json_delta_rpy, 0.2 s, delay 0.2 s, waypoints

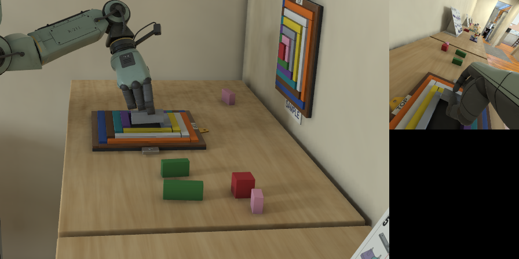R 311 305 60, 20 22 -95, 72 -70 -1, 6, tips 22 37 129, 24 70 131, 8 54 76, -13 51 67. Base. Camera 1295 -821 542, -57 75 -33, 79 61 5

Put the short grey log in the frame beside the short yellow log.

{"arm": {"position": {"x": -0.9, "y": -1.3, "z": -6.5}, "rotation": {"roll": -0.7, "pitch": 1.0, "yaw": 0.1}, "grip": 0.00, "thumb": {"thumb_x": 0.8, "thumb_y": 7.4, "thumb_z": -3.2}, "index": {"index_x": 1.1, "index_y": -6.4, "index_z": -3.2}, "middle": {"middle_x": 0.0, "middle_y": 0.1, "middle_z": 0.0}, "ring": {"ring_x": 0.0, "ring_y": 0.0, "ring_z": -0.1}}, "base": {"forward": 0.4, "left": -0.1, "turn_left": 0.0}}
